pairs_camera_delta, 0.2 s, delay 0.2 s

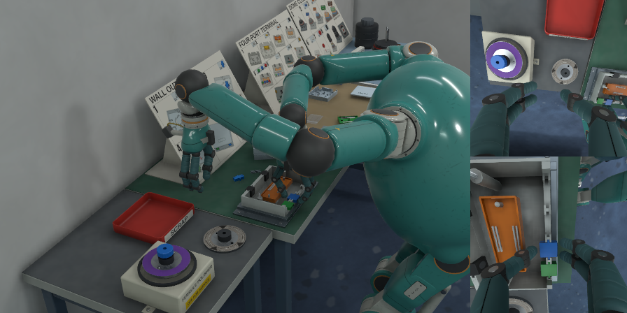R 159 105 1634, 6 87 49, 89 18 -42, 34, tips 0 -27 146, 12 25 147, -12 25 147. L -79 54 1387, 5 87 50, 42 -47 78, 36, tips 0 27 146, 12 -26 147, -12 -26 147. Base. Camera 955, -5 -87 -50

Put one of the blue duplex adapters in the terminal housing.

R: position x=+0 y=-5 z=-2 grip=+4 thumb thumb_x=+0 thumb_y=-2 thumb_z=+0 index index_x=+0 index_y=+2 index_z=+0 middle middle_x=+0 middle_y=+2 middle_z=+0 | L: grip=+1 thumb thumb_x=+0 thumb_y=+0 thumb_z=+0 index index_x=+0 index_y=+0 index_z=+0 middle middle_x=+0 middle_y=+0 middle_z=+0 | base forward=+0 left=+0 turn_left=+0.0
